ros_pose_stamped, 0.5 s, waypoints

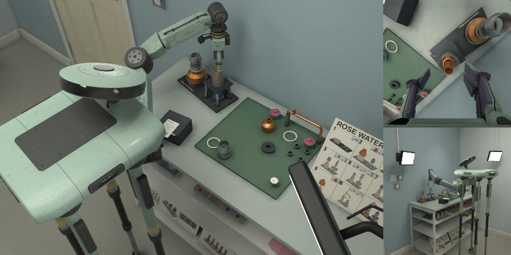R 746 144 228, 0 -1 -100, 66 75 0, 75. Base. Camera -257 -909 1442, 41 53 -75, 74 -67 -7
pose: {position: {x: 0.7459, y: 0.1444, z: 0.2279}, orientation: {x: 0.355, y: 0.935, z: -0.002, w: 0.001}}
gripper: {position: 0.0746}
base: {forward: 0.0000, left: 0.0000, turn_left: 0.000}

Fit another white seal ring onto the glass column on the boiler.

pose: {position: {x: 0.7988, y: -0.0275, z: 0.2007}, orientation: {x: 0.201, y: 0.980, z: 0.000, w: 0.002}}
base: {forward: 0.0000, left: 0.0001, turn_left: 0.000}
